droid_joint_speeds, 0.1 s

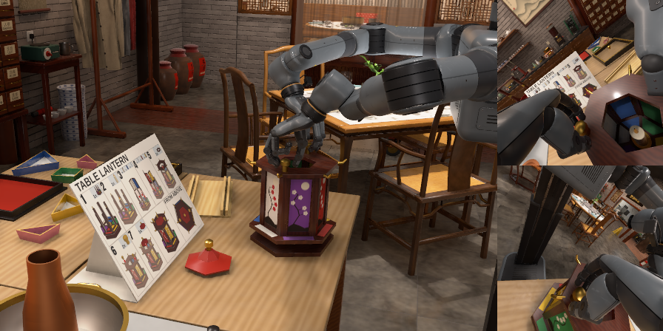R joints 79 44 -75 91 126 -78 -83, 493 -16 257, 0 0 -100, -76 65 0, 29, tips 17 24 123, 26 70 125, 6 70 125, -13 41 66. L joints 66 75 -83 133 38 -69 92, 523 152 258, -1 0 -100, -100 -9 1, 29, tips 17 -24 124, 26 -70 125, 6 -70 125, -13 -40 66. Torso joints 791. Base. Camera 287 1460 712, 23 -91 -33, -97 -26 3

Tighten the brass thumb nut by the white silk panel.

[-0.01, 0.06, 0.00, 0.11, -0.02, 0.13, 0.16, 0.83, 0.000, 0.060, 0.000, -0.010, -0.010, 0.000, 0.000, -0.020, 0.000, 0.000, 0.000, 0.000, -0.02, 0.07, 0.00, 0.02, 0.00, 0.15, -0.17, 0.83, 0.000, -0.060, 0.000, -0.010, 0.010, 0.000, 0.000, 0.020, 0.000, 0.000, 0.000, 0.000, 0.000, 0.000, 0.000, 0.00]
